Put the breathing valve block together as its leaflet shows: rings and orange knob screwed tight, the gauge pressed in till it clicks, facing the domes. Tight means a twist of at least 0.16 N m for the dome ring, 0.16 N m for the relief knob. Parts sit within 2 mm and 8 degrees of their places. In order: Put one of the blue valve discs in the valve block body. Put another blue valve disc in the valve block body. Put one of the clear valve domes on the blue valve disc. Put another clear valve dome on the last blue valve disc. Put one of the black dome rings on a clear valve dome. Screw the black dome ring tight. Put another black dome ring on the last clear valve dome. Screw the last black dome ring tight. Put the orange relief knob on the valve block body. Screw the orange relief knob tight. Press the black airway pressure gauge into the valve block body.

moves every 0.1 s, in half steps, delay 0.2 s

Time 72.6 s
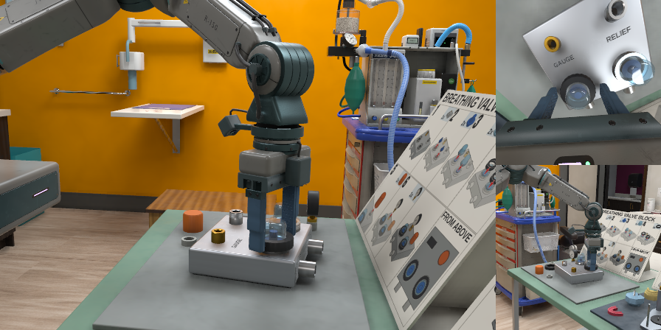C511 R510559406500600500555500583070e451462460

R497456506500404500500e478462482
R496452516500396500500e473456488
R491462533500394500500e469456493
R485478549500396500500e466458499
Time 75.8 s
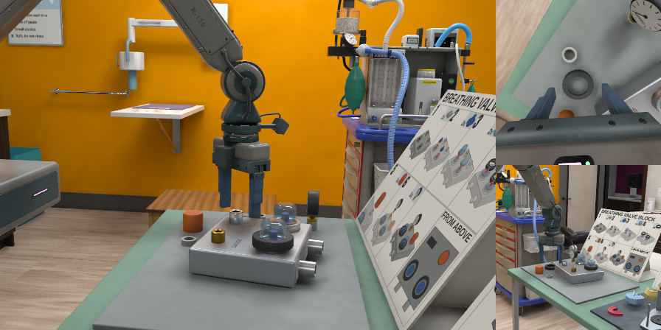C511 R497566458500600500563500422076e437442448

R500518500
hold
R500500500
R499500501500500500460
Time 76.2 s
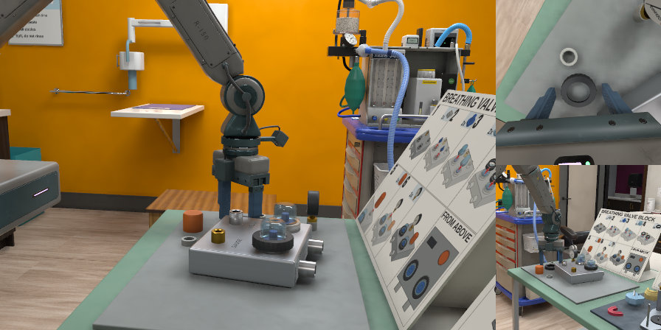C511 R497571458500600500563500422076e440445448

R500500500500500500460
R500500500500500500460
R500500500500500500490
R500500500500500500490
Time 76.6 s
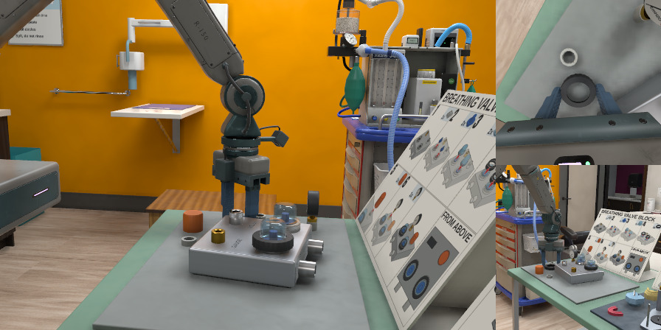C511 R497571458500600500563500422057e440445448

R500500500500500500490
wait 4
R500492500500484500500
R501480499500462500500
R501462496500436500500
R504448493500414500500
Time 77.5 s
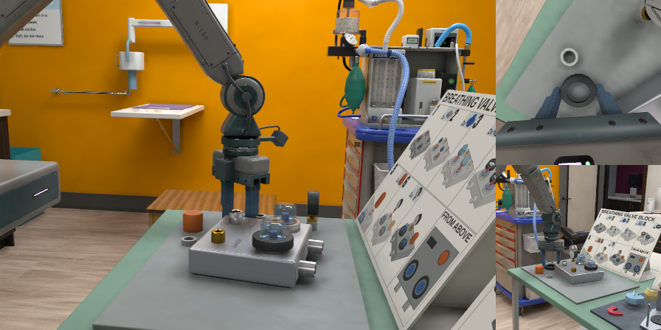C511 R497571458500600500566500425057e440445448

R509438484500400500500
R516434474500396500500
R522440461500394500500e484488447
R531450452500392500500e494498445
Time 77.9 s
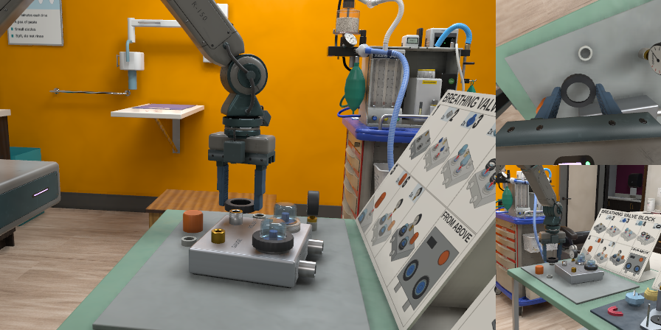C511 R498560457500600500596500474057e436441440

R536466443501392501500e505510439
R540478436499392501500
R541488432500392500500
R541492435500392500500
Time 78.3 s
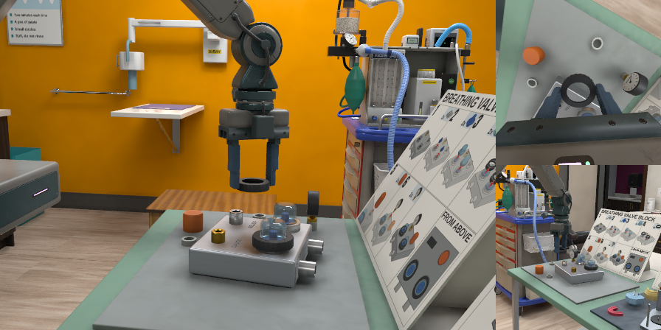C511 R504550447500600500587500549057e434440428

R539496440500396500500
R533496449500404500500
R523496464500424500500
R513498477500446500500e503522467
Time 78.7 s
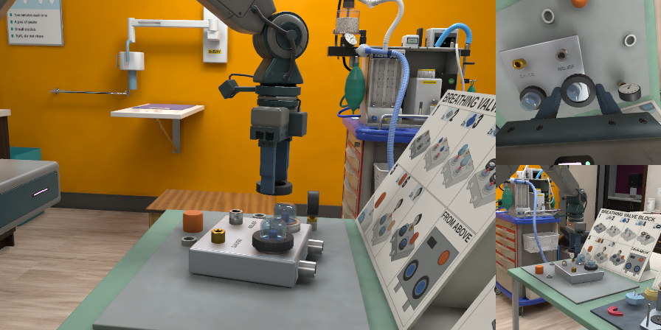C511 R512548433500600500527500596057e437447415

R507500490500472500500e501514479
hold
hold
hold
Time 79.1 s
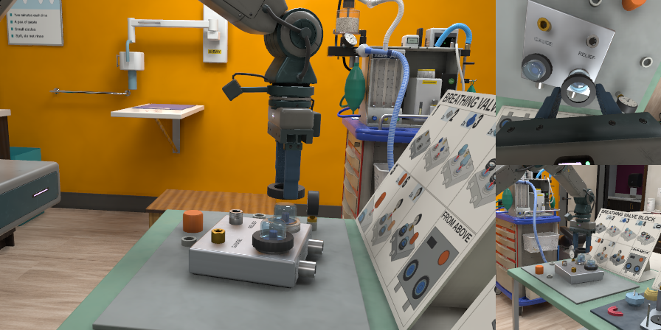C511 R516547428500600500486500599057e438451408

R500500500500500500500
R500502500500500500507
R499516501e505512488
R500532503e510524480
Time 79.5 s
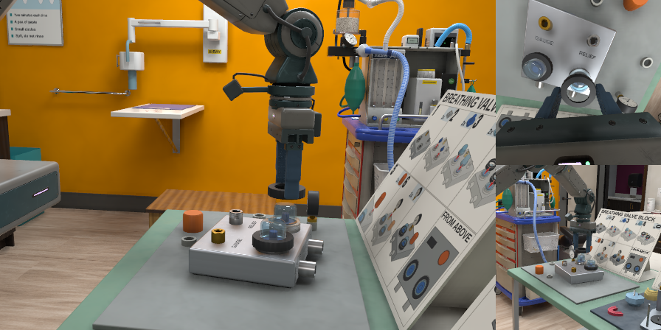C511 R516547428500600500486500599057e438451408

R501546501
R501550501
R499540501
R500524500499504499500
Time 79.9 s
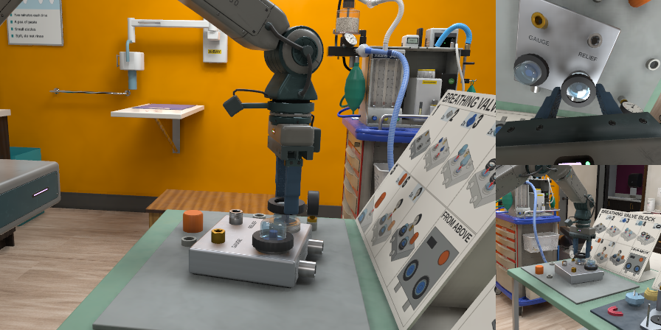C511 R516555428500600500486500599057e440455405

R501510499500524500500
R501504499501550499500
R501504499500578500500
R500504500500598500500
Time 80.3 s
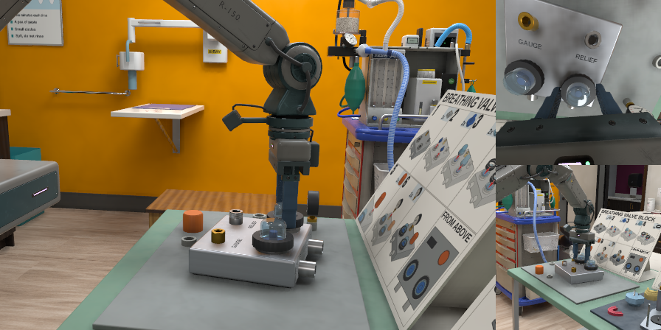C511 R516559428500600500497500600057e442457406

R500504500500608500500
R500504500499612499500
R500504500499612499500
R500504500500610500500
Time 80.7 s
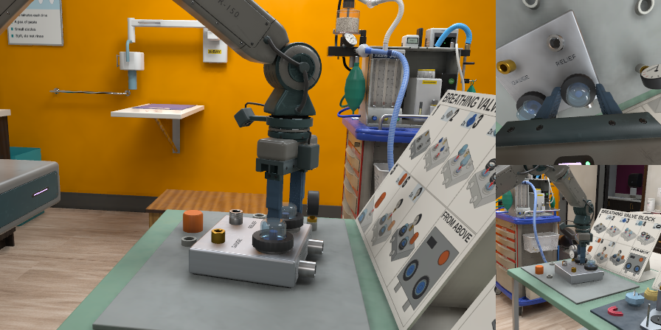C511 R516559428500600500562500578057e443454411

R500504500500610500500
R500502500501612499500
R500502500501612499500
R500502500500612500500
